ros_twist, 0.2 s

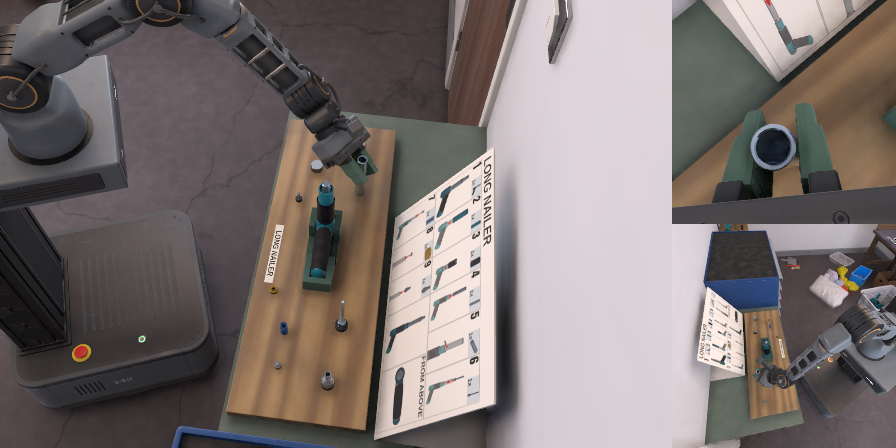R 631 -204 96, 45 -65 -62, -82 -57 0, 19. Camera 356 -950 1132, 16 52 -84, 97 -26 2

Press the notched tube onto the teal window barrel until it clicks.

twist: {linear: {x: 0.000, y: 0.000, z: 0.051}, angular: {x: 0.00, y: 0.00, z: 0.00}}
gripper: {position: 0.000}
